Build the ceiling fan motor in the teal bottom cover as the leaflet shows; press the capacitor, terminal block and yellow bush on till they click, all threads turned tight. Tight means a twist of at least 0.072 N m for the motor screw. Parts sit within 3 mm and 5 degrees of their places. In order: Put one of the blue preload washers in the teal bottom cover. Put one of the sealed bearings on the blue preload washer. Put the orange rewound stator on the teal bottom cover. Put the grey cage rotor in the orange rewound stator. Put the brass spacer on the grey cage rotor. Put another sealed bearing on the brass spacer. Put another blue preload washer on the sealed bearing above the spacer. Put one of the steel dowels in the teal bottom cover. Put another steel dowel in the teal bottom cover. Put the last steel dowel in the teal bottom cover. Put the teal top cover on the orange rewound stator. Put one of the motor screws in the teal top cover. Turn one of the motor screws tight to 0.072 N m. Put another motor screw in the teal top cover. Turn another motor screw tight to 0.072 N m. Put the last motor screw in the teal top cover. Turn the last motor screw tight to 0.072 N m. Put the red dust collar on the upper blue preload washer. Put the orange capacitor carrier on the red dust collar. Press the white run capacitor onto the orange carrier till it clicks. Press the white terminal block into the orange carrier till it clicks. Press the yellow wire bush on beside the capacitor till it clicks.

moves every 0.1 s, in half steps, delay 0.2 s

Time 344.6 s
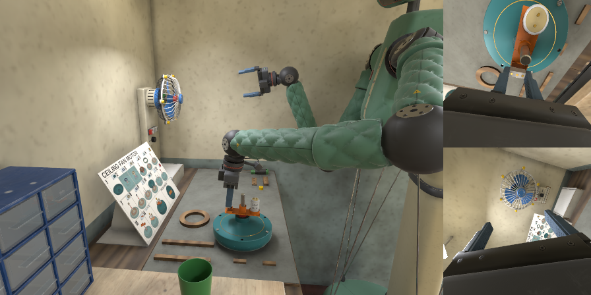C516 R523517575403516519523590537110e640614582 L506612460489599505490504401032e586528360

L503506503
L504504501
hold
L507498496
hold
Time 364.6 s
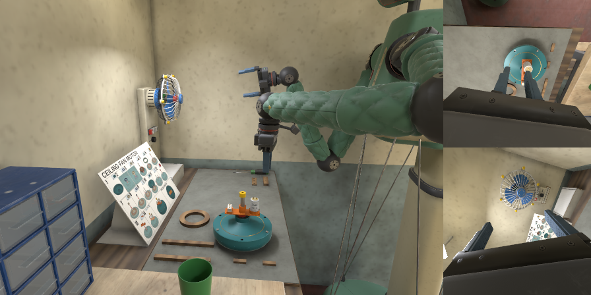C516 R523517575403517519523590537110e641614582 L538584466500600500468500405031e591514353

hold
hold
hold
hold
hold
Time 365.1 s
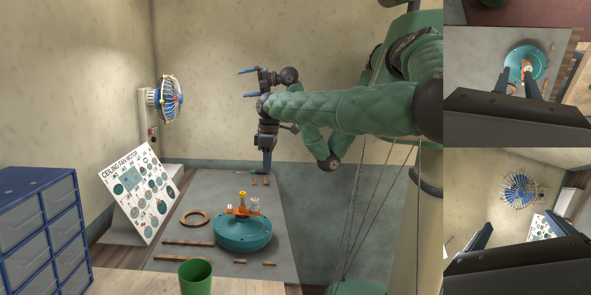C516 R523517575403517519523590537110e641614582 L538584466500600500468500405031e591514353

done
